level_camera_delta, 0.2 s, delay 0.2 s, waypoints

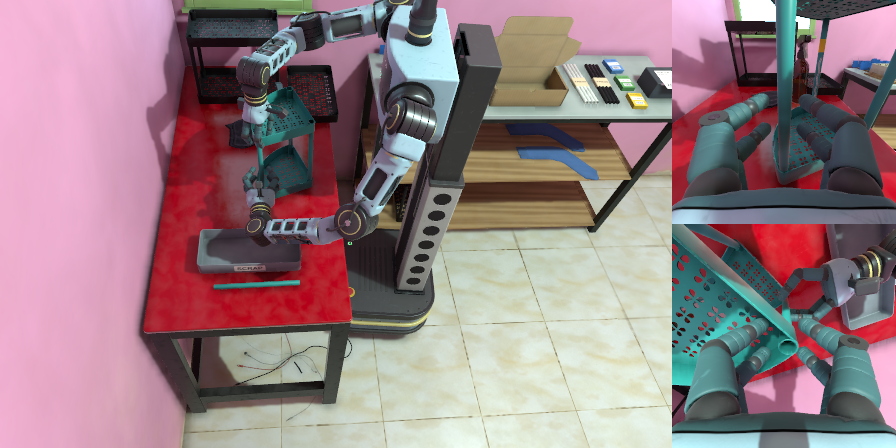R -162 990 1061, 0 100 0, -32 0 -95, 30, tips 19 -23 131, 19 23 131, -19 23 131, -19 -23 131. L -163 1134 1049, -8 0 100, 100 0 8, 30, tips 19 23 131, 19 -23 131, -19 -23 131, -19 23 131. Base. Camera 1266, 5 79 61, 100 -6 0

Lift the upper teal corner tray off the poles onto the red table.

R500501500500500500488t500507500i500492500m500492500r500508500 L500500501500500500485t500492500i500509500m500508500r500492500 B500499500
